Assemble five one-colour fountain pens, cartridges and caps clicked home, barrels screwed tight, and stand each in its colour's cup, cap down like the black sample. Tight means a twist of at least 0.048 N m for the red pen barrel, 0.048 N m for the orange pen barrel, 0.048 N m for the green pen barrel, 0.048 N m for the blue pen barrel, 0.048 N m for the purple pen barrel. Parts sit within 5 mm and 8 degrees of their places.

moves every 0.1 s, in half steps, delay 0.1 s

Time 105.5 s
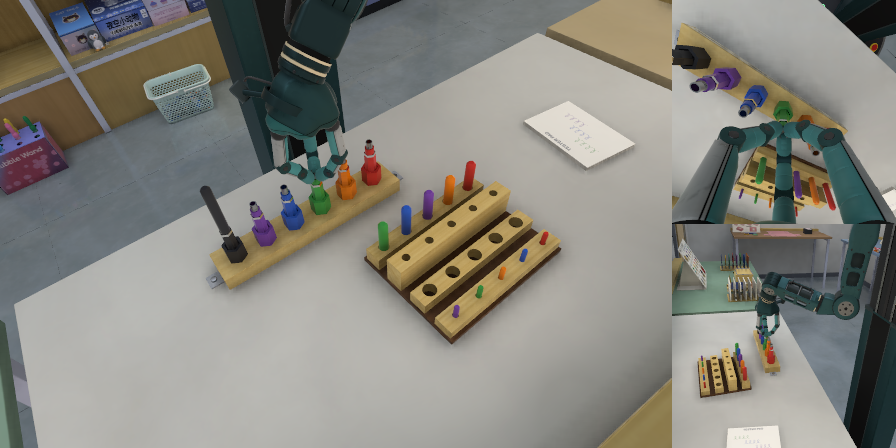C550 R480608367500600499580501560002t500489651i507504651m492504651e484562442

hold
hold
R501510502t500509495i488493492m512493493
R501500502t500503498i496498497m504498497
R500498500t500495500i505503500m495503500
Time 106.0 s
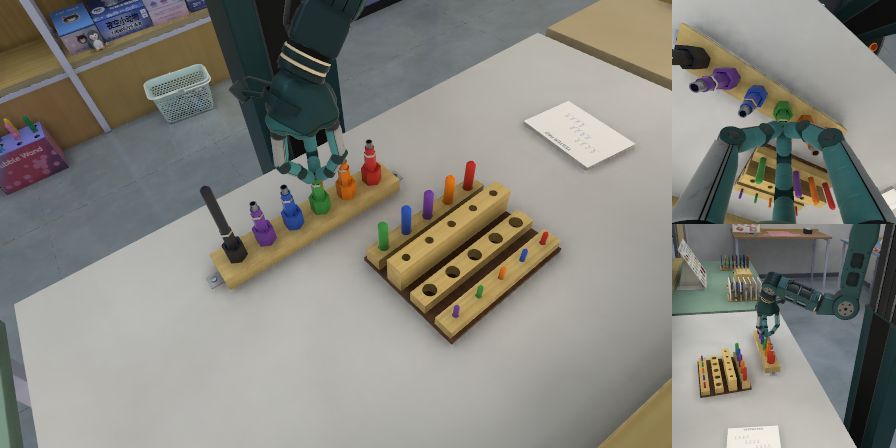C550 R480608367500600500580500560003t500489651i507504651m492505651e484562442

Rt500493501i509505501m492505501
Rt500493501i509505502m491505502
R499496503t500496501i506503502m495503502
R500494500t500499500i502501501
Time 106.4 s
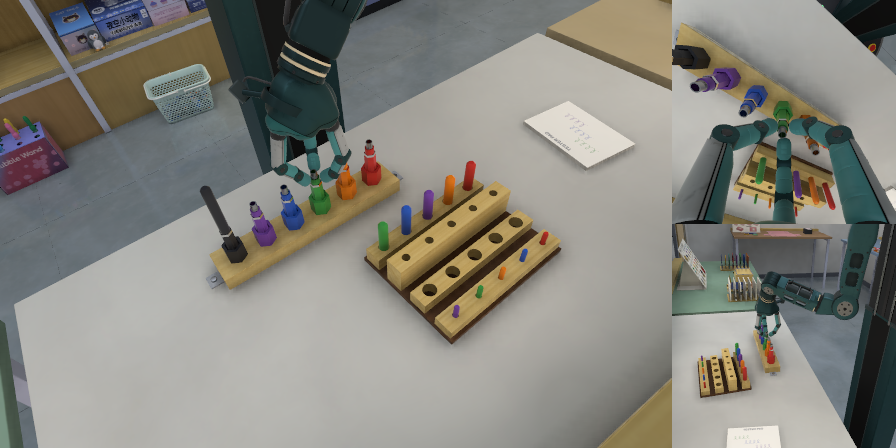C550 R480607367500600500580500560020t500481652i516509652m484509652e484562442

R501488497
R502466496
R505446493500498500500t500502500i498499500m502499500
R518442471500494500500t500503499i495497498m504497498
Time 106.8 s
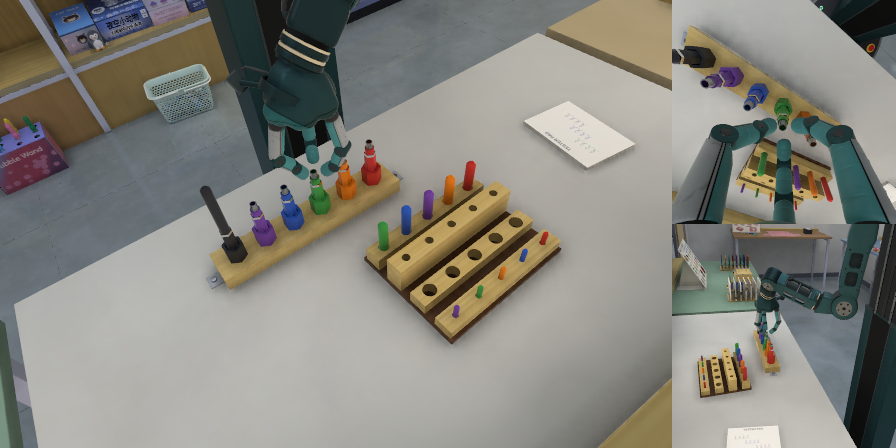C550 R480601367500600500580500560020t500482652i516509653m484509653e484562440

R534450450500490500500t500501501i498499500m502499500
R554474437500486500500t500503499i495497498m504497498
R571500436502484499500t500507497i491495495m509495495
R585518451502482499500t500500501i501501500m499500500
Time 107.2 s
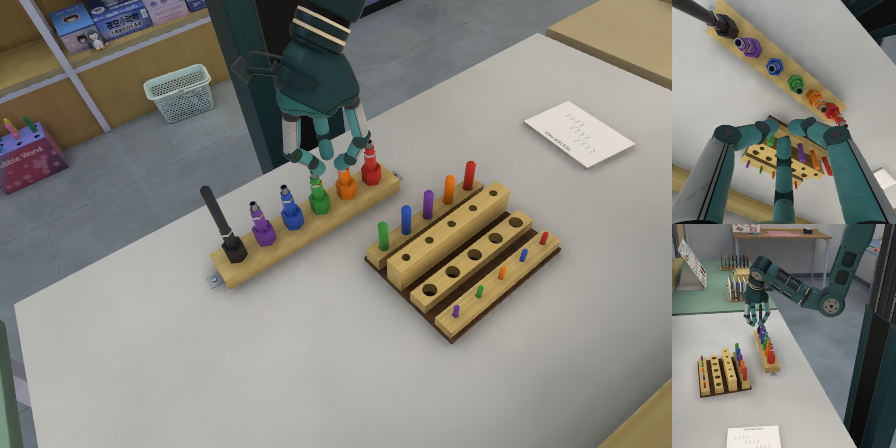C550 R491595355500600500574500567008t500486651i510506650m489506650e488560426

R592524468499480498500t500498501m496502502
R596526482497478499500t500496502
R596526486497480499500
R596528486499480498500i501501501
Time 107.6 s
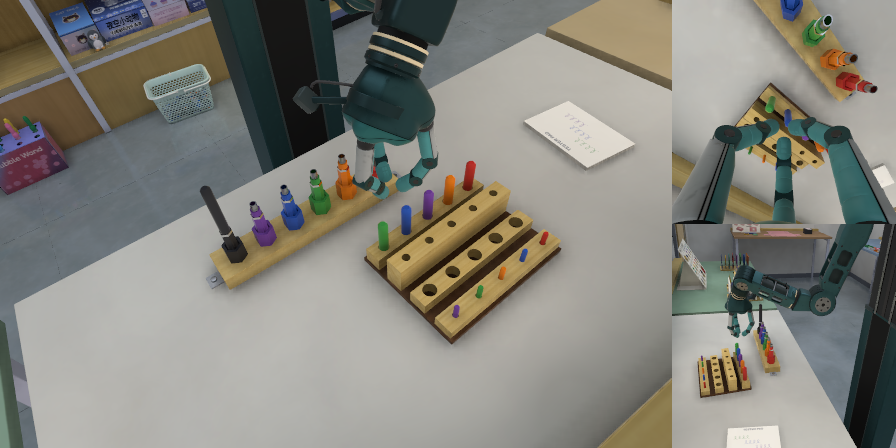C550 R511600350499600500563500578015t500484652i513508652m486508652e495558421

R598530485501480497500
R598530485500480500500
R596530486500480500500
R596528486499480498500
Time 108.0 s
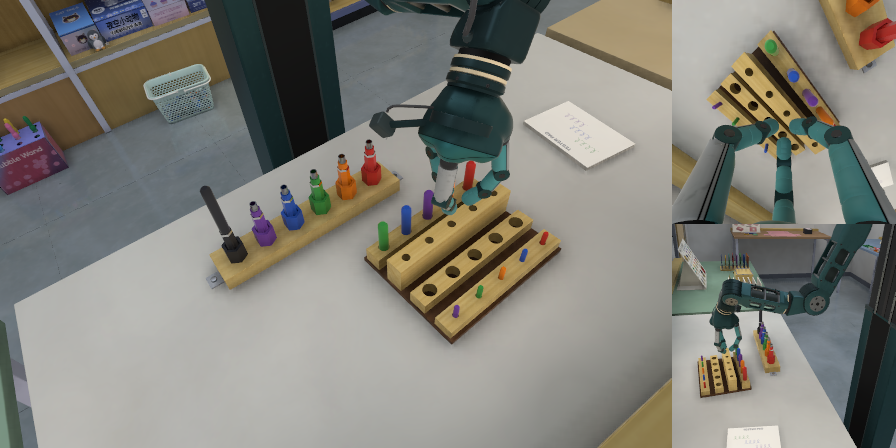C550 R532607347499600501551500586016t500484653i514508652m486508652e504554416

R594528487499480498500
R590528487499480498500
R581528488499482498500
R567526489499486498500
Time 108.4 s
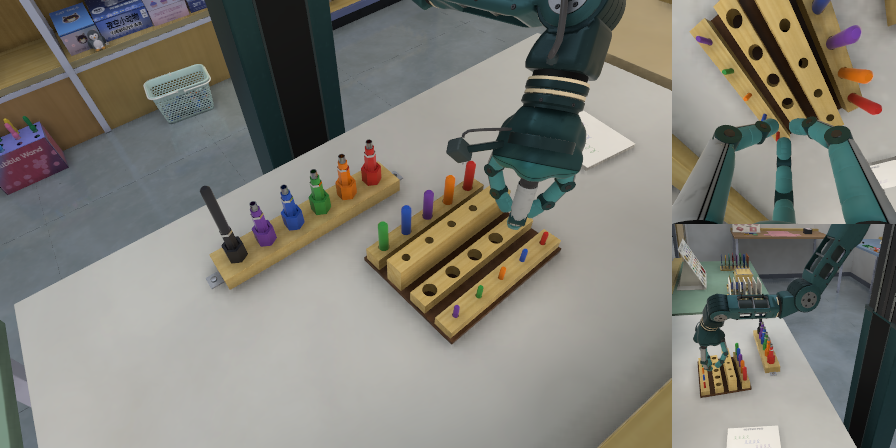C550 R551613344499600500538500593016t500484653i514508652m486508652e515548410

R551524492499490498500
R528518496499494498500
R509510499
R500504500
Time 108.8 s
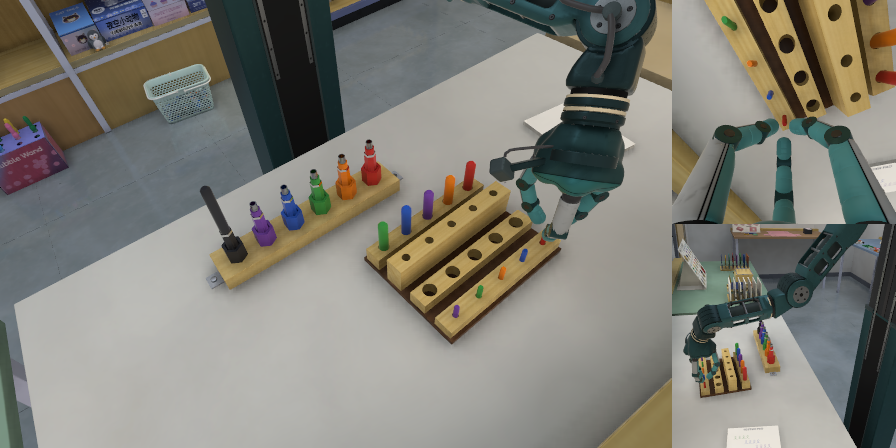C550 R558617343500600500533500594016t500484653i514508652m486508652e520544406

R498502501
hold
R498502501
hold
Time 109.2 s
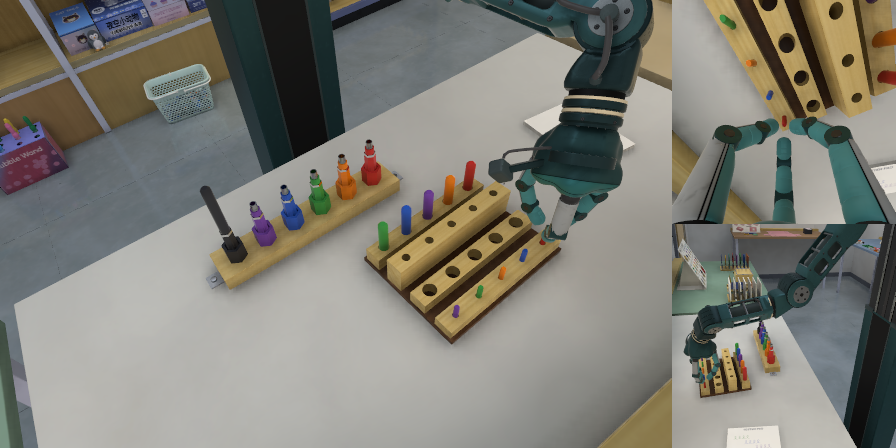C550 R558617343500600500533500594016t500484653i514508652m486508652e520544407

hold
R498510501
R498520501
R498526501
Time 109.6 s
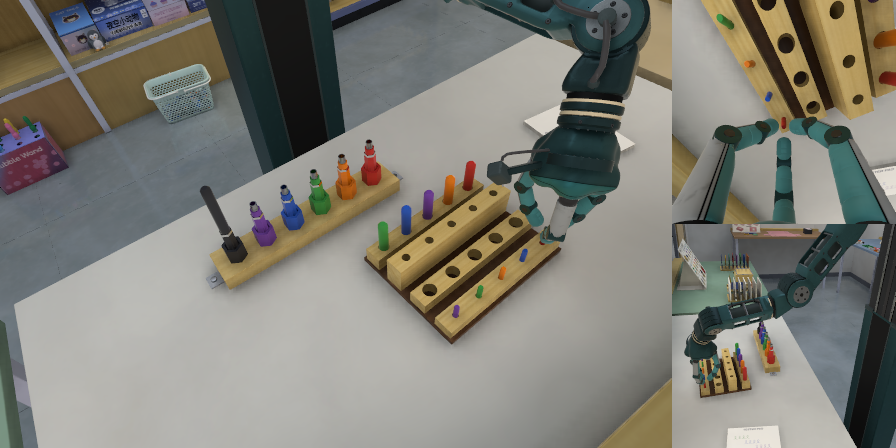C550 R558619343500600500533500594016t500484653i514508652m486508652e520544406

R500526500t500503500i498499500m502499500
R502518499t500505500i496497500m504498500
R502508499t500505500
Rt500505500i495497500m504498500
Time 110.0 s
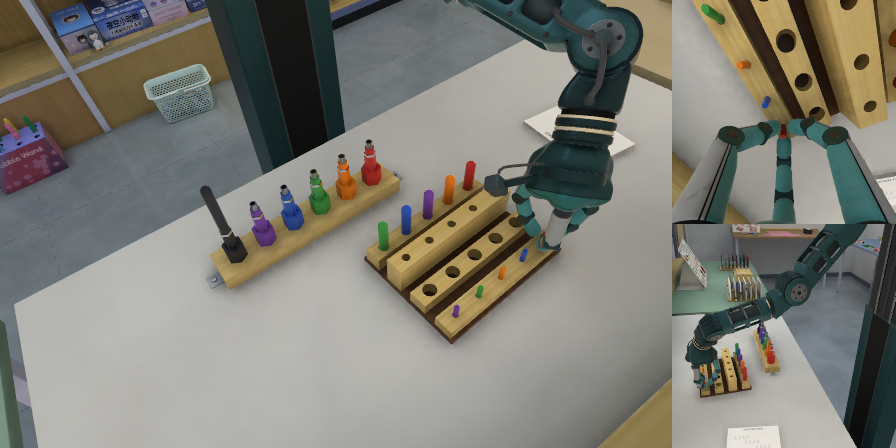C550 R558623343500600500533500594009t500488653i511506653m489507652e521542405

R498502501t500505500i495497500m504498500
Rt500505500i495497500m504498500
Rt500503498i495497497m504498498
R500496500t500509494i487493491m512493492
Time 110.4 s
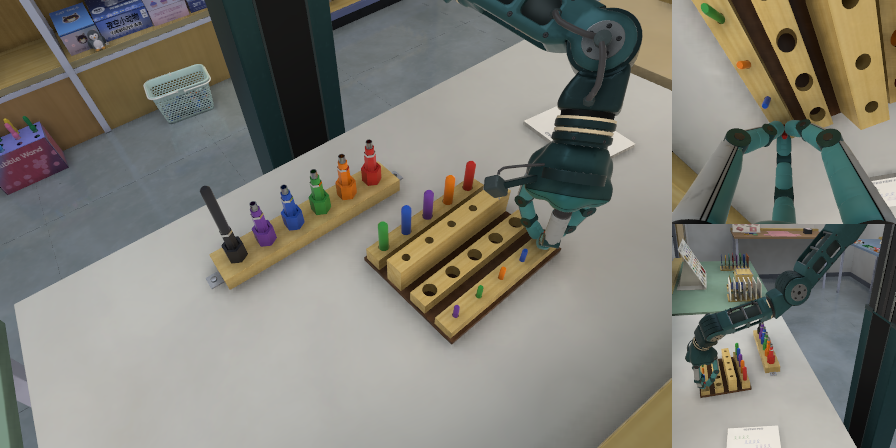C550 R558623343500600500533500594004t500491653i509505654m490506653e521542405

R500474500t500515490i480489485m520489486
R497448502t500517490i479488485m521488485
R486430508
R473424518t500515491
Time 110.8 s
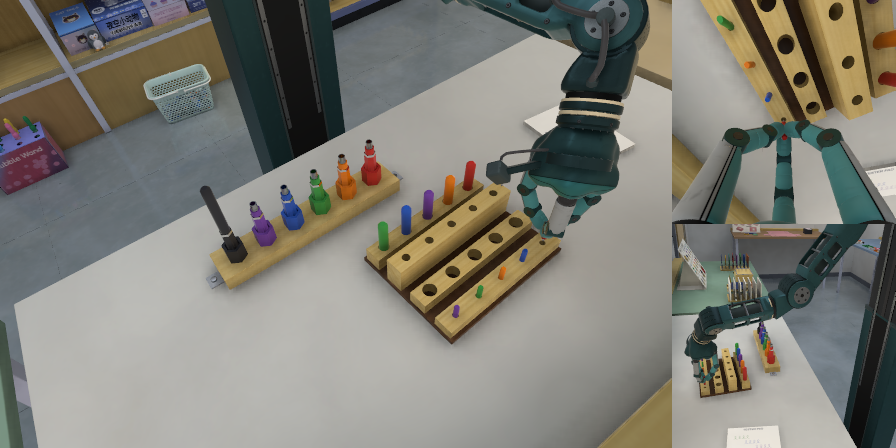C550 R556614344500600500533500594001t500492652i507504652m491505652e518546409

R455432530
R438446540
R426462547503500501500
R422472552
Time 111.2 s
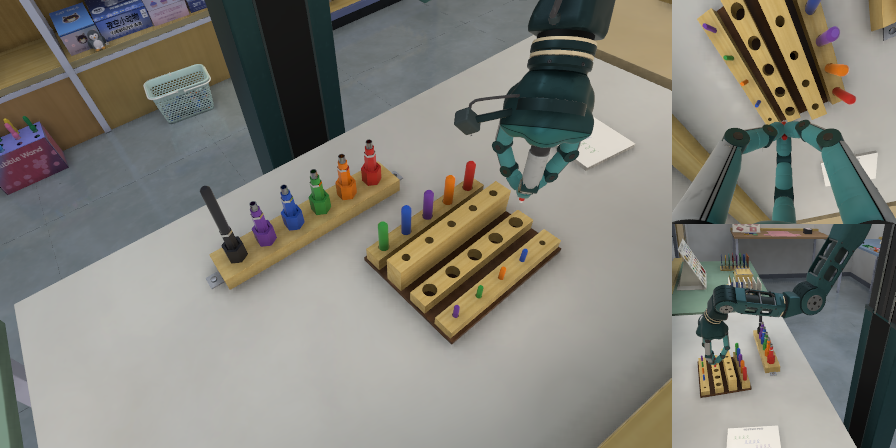C550 R545602352501600500533500594001t500492652i507504652m491505652e507554418

R418480554
R416484555
R416486555
R416486555
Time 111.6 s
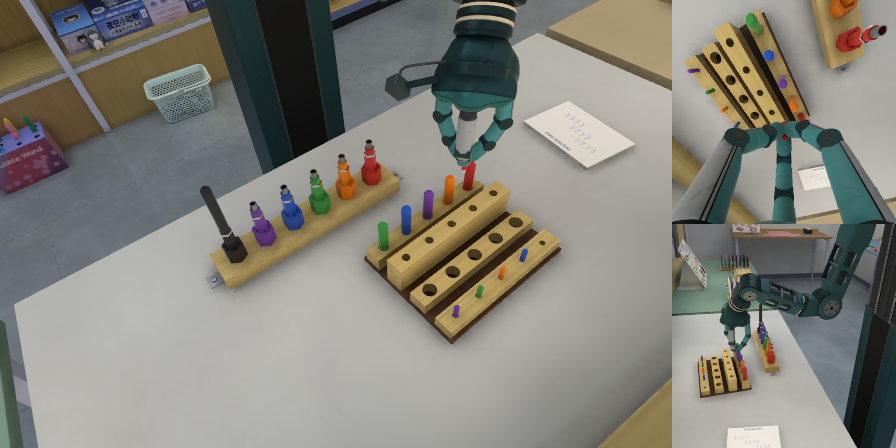C550 R527598363501600500533500594001t500492652i507504652m491505652e495560430

R418486554
R420486553
R423488551
R428492546
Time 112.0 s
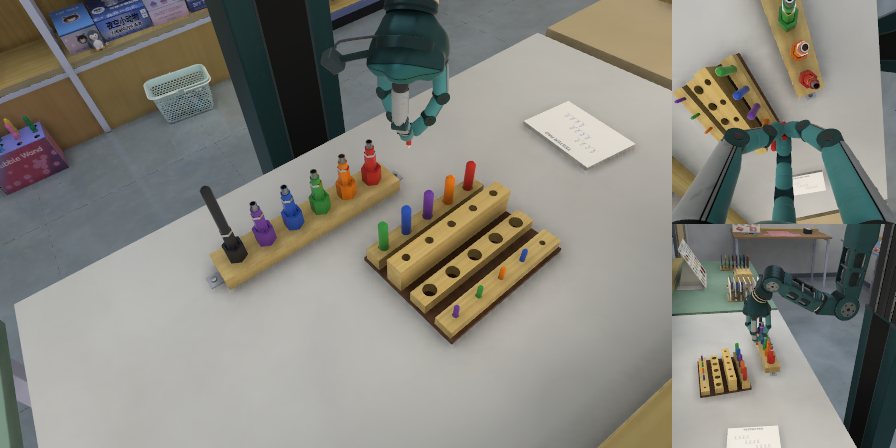C550 R510595375501600500533500594001t500492652i507504652m491505652e484562444

R441502538
R459510528
R478510515
hold
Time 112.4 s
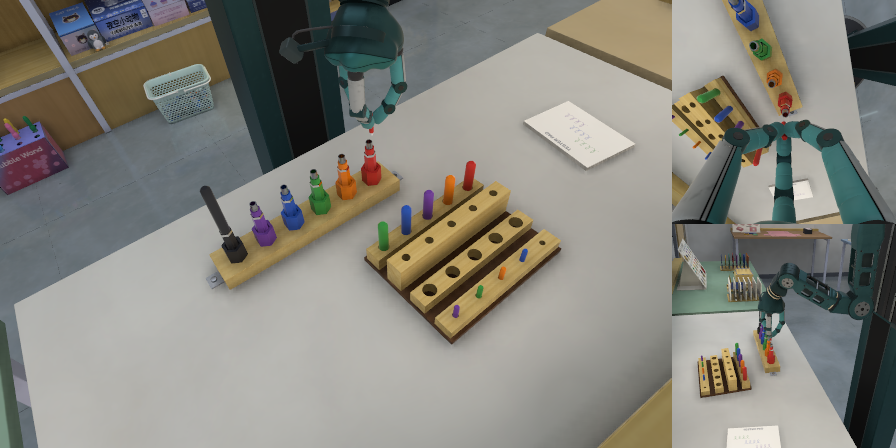C550 R500596381500600500533500594001t500492652i507504652m491505652e480562453

R499502498
hold
hold
hold
hold
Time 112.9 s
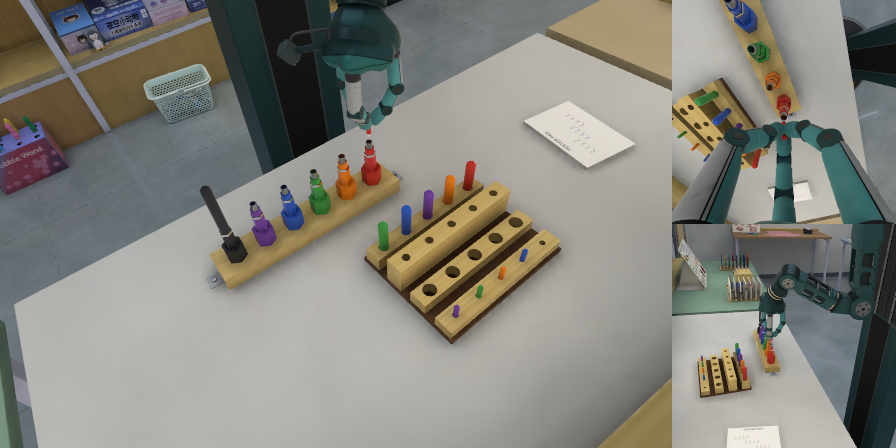C550 R500596381500600500533500594001t500492652i507504652m491505652e480562453

hold
R500504500
R500508500
R500510500
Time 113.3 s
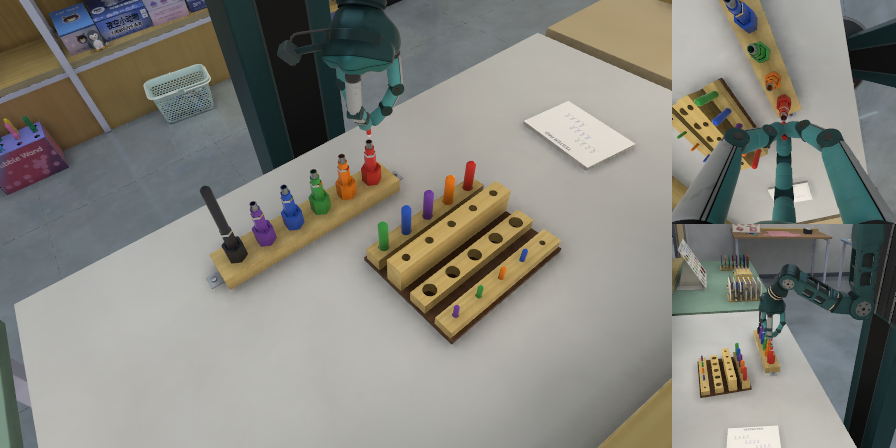C550 R500597381500600500533500594001t500492652i507504652m491505652e480562453

R500510500
R500512500
R500512500
R500512500
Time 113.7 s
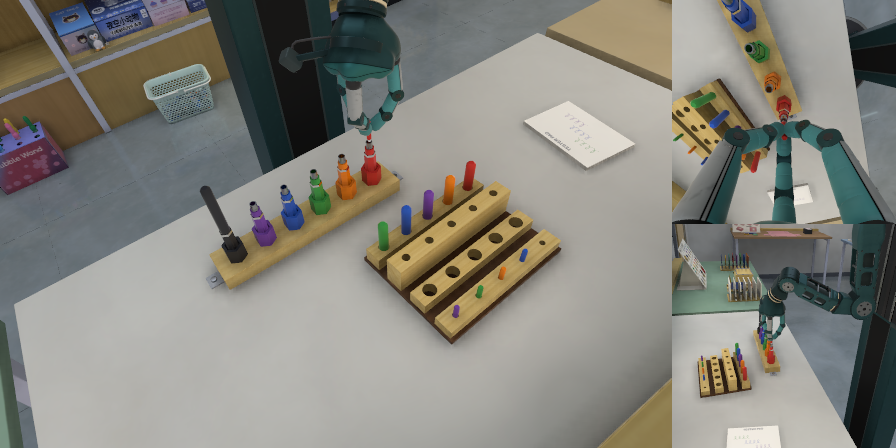C550 R500599381500600500533500594001t500492652i507504652m491505652e479562454

R500512500
R498512501
R498514501
R499516503
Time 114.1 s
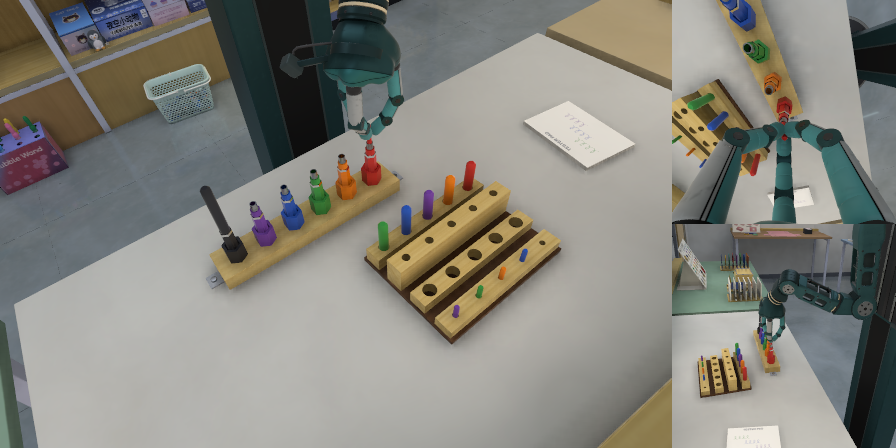C550 R500601381500600500533500594001t500492652i507504652m491505652e479562455

R500518500
R500516500
R501518502
R499522503t500514492i480490486m520488485
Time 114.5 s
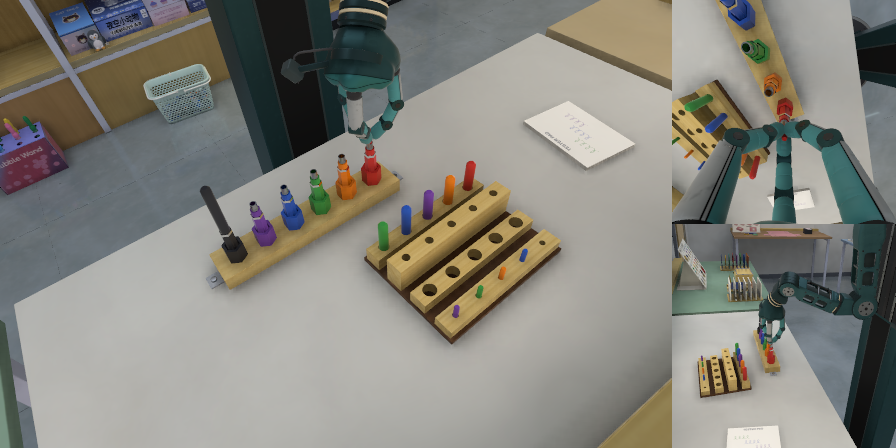C550 R500603380500600500533500594001t500492651i507504652m491505651e479562455

R499524503
R501500497500500500500t500515491m520489487
R502492499
R502496499500500500500
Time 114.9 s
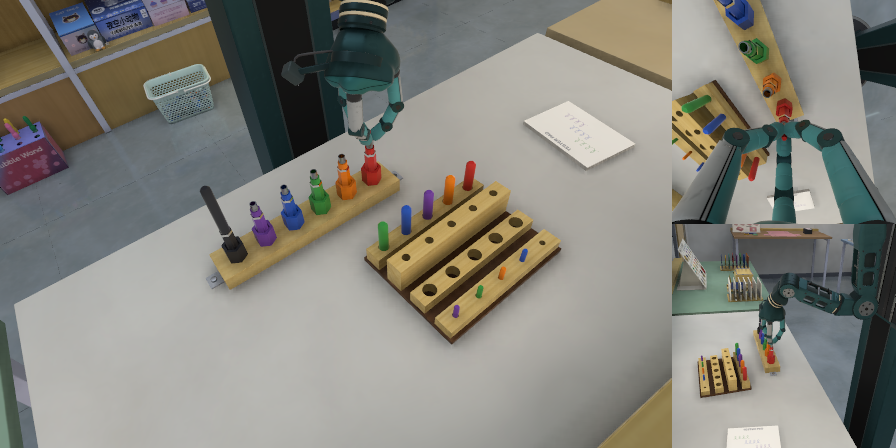C550 R500603380500600499533500594001t500492651i507504652m491505652e479562455

hold
hold
hold
hold
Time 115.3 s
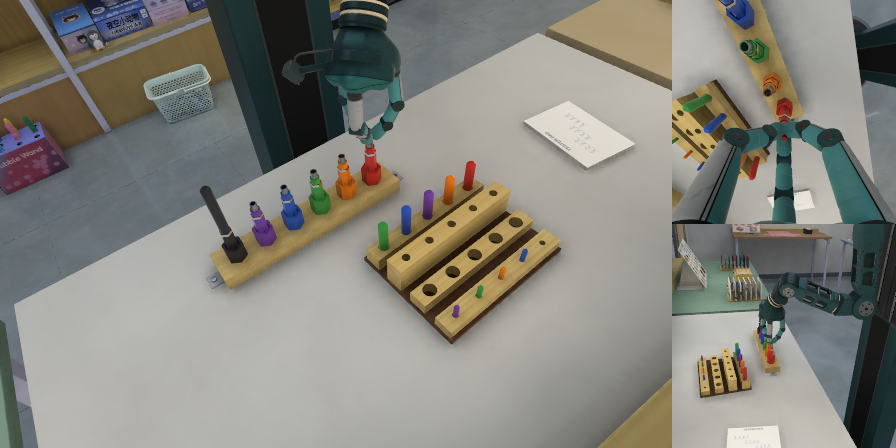C550 R500603381500600500533500594001t500492651i507504652m491505652e479562455

R500500500501500502500t500512494i485491490m516491490
Rt500504498i495497497m506497497
Rt500499500i501500500m499500500
R498498501
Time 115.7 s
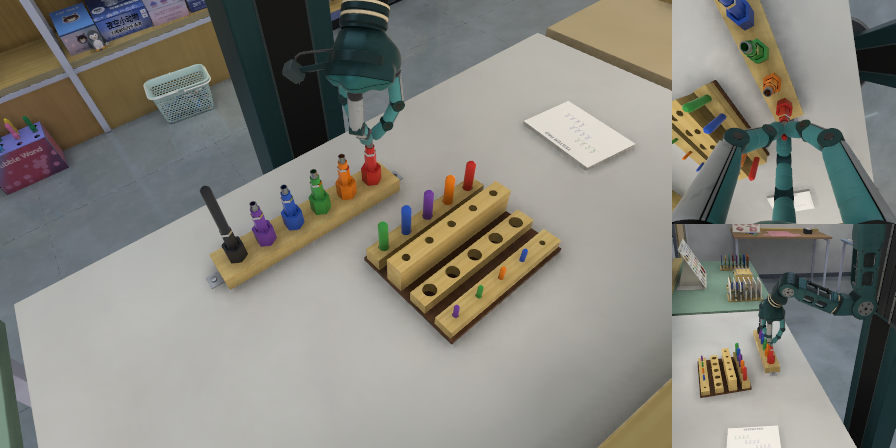C550 R500603381500600500533500594003t500491652i509505652m490506652e479562455

Rt500499500i501501500m499501500
R500498500t500498499i501501499m498501499
R500494500t500496499i503502499m497502499
R502486499m497502500
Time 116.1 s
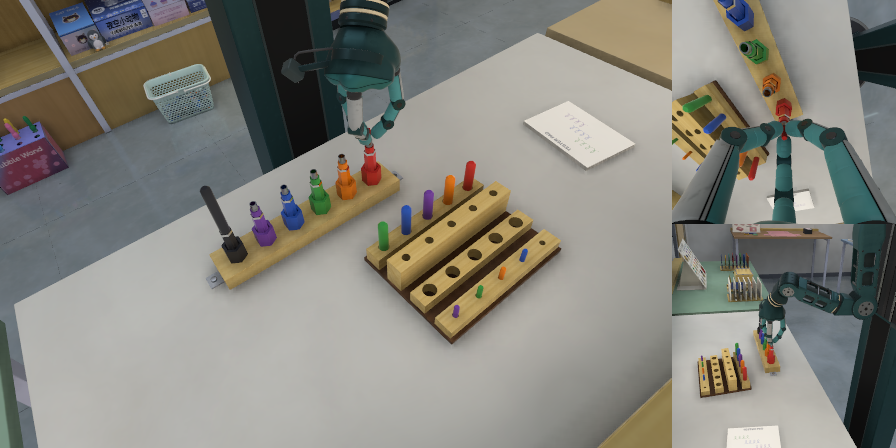C550 R500602381500600500533500594008t500488651i510506651m488507651e479562455

R502464496t500497501i503502501m498501501
R506444490t500498501
R520442467t500498501i502501501
R540454442500502500500
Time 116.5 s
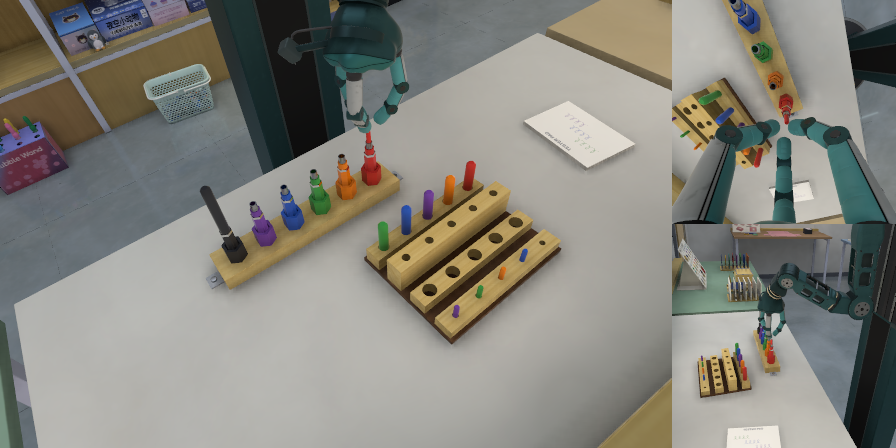C550 R502592378500600500533500594014t500485652i513508652m486508652e482562448

R556484426
R567512420501504502500
R574532427500504500500
R576540435499506498500
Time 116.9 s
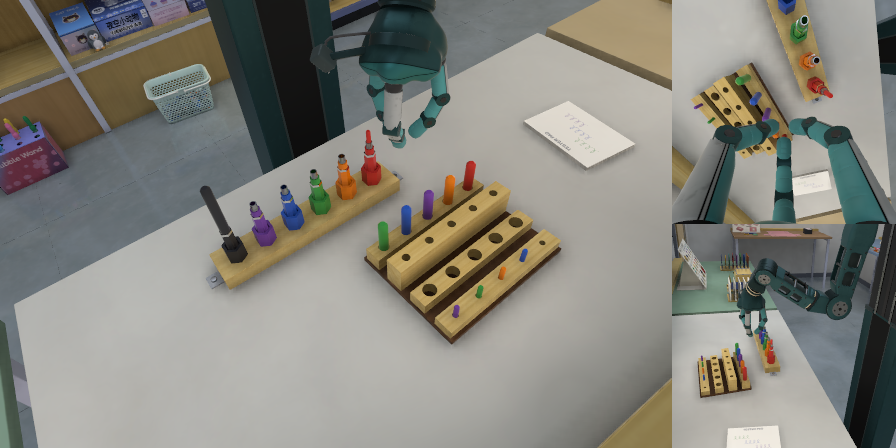C550 R515593362499600501536500593015t500484652i514508652m486508652e492561431

R577546442
R577548442499504498500
R575550443499506498500
R575550443497506499500
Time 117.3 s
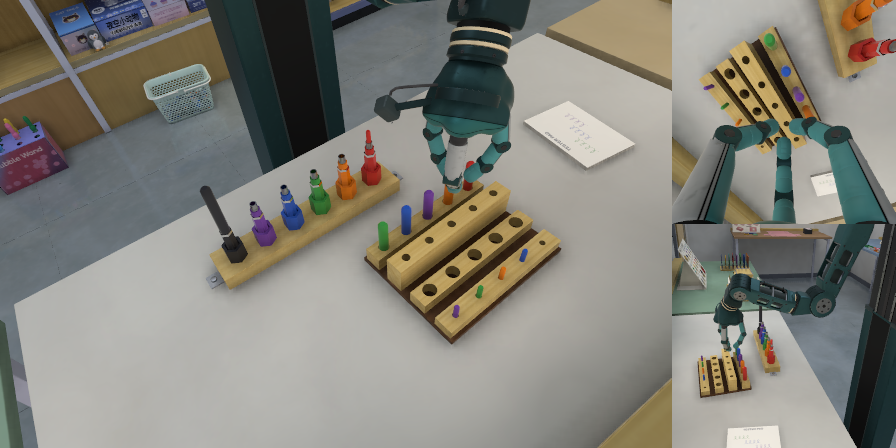C550 R532603349499600501539499592015t500484652i514508652m486508652e502556419

R573550446497504499500
R567548452499504498500
R553544460499504498500
R540538470
